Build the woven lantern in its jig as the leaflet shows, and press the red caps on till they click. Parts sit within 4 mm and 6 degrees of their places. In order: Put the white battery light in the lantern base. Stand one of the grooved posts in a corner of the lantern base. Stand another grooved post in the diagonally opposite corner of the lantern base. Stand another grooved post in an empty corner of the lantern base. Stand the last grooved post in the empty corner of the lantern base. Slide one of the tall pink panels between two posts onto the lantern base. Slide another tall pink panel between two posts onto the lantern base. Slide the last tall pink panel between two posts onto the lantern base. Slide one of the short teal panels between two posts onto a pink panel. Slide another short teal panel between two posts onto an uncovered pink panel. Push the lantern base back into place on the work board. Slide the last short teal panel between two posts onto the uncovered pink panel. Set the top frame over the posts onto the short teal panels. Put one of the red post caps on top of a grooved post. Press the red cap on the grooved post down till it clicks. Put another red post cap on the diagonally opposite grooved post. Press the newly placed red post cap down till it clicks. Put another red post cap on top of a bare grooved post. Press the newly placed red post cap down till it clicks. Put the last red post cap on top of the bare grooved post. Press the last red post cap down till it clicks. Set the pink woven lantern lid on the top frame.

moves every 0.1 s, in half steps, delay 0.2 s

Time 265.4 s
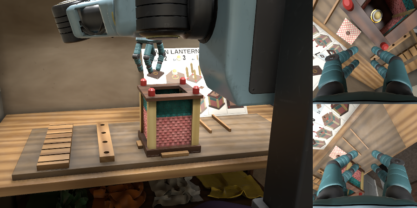C517 R564544516500600500587500451030t519477631i519523631m481523631r481477631e633490481 L495548502500600499446499416029t519523631i519477631m481477631r481523631e454509440

L546624556
L535634541
L526632532
L518612520e545538512
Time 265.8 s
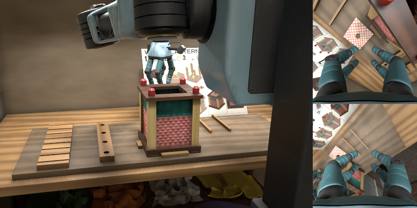C517 R564544515500600500587500451030t519477631i519523631m481523631r481477631e633490481 L504564514500600499446499416030t519523631i519477631m481477631r481523631e466514448

L512584512
L504550505
hold
L499508498
